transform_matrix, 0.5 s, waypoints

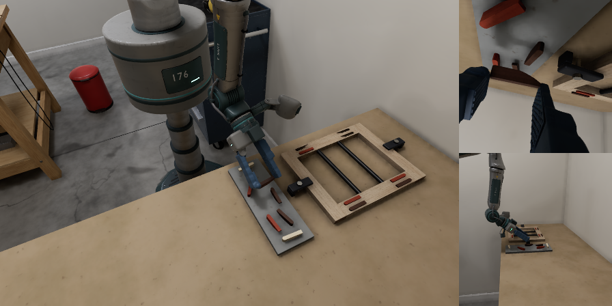R 603 9 84, 81 2 -59, 3 100 8, 51. Base. Camera 892 -313 628, -57 37 -73, 58 81 -5
matrix: -0.592 0.027 0.806 0.603 0.079 0.997 0.024 0.009 -0.802 0.078 -0.592 0.084; gripper: 0.051
base: 0.000 0.000 0.000

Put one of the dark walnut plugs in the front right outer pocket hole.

matrix: -0.582 0.098 0.807 0.571 0.116 0.993 -0.037 0.139 -0.805 0.072 -0.589 0.107; gripper: 0.042
